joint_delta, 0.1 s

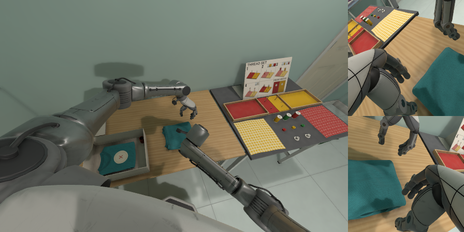R joints 23 9 -60 101 -4 -91 79, 506 33 118, -12 11 -99, 97 -18 -13, 50, tips 13 18 134, 25 84 135, 7 84 135, -11 84 131. L joints 60 31 -75 65 97 -51 -43, 678 111 106, -11 12 -99, -19 97 14, 50, tips 13 -18 134, 25 -84 135, 6 -84 135, -11 -84 131. Torso joints 903. Base. Head 18 52. Camera 128 24 815, 58 19 -79, 31 -95 0

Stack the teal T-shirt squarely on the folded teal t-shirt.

R488484518472479488543501t500499500i500500500m500500500 L499480497477494503503501t500500500i500500500m500500500r500500500 B500500500
